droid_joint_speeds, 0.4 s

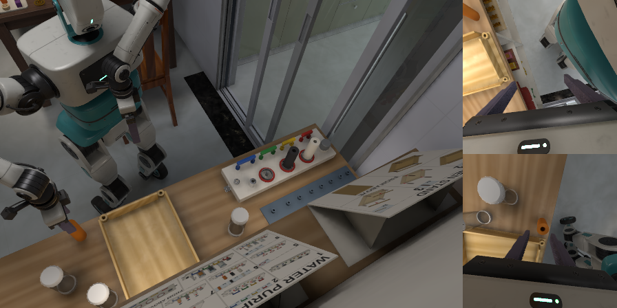R joints -6 129 -13 125 -64 55 -43, 321 -397 167, -1 0 -100, -92 38 1, 55. L joints 145 -2 -112 118 -41 53 -31, 241 -39 228, 1 0 -100, -84 54 -1, 128. Torso joints 381. Base. Camera 862 -425 1164, -25 47 -85, 80 60 9

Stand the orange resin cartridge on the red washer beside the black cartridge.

[-0.03, -0.03, -0.14, 0.07, -0.14, -0.15, 0.12, 0.57, 0.00, 0.00, 0.00, 0.00, 0.00, 0.00, 0.00, 0.00, 0.000, 0.000, 0.000, 0.000]
